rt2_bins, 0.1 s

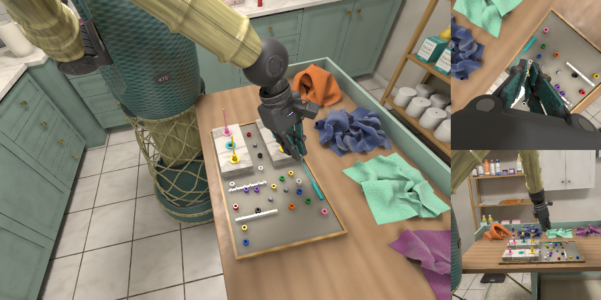R 653 205 952, 26 22 -94, 16 -97 -19, 8. Camera 933 -65 1383, -63 21 -75, 43 90 -11

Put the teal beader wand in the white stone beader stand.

0 133 134 119 128 127 114 235
